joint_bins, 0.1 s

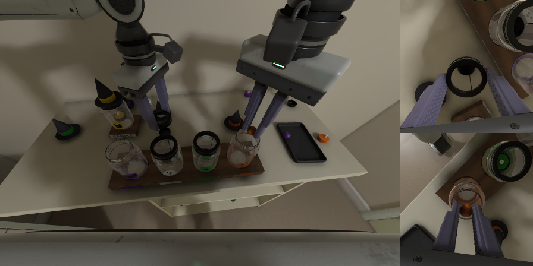R joints 130 37 -103 117 123 -87 122, 344 -123 1071, 0 0 -100, 73 69 0, 21. L joints 118 32 -105 102 113 -86 138, 430 120 1020, -1 0 -100, -95 31 1, 65. Torso joints 346. Base. Head 0 52. Camera 145 0 1308, 61 0 -79, 0 -100 0

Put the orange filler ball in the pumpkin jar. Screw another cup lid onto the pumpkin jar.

126 128 127 129 126 130 129 38 128 128 128 128 128 128 128 110 128 128 128 128 128 128
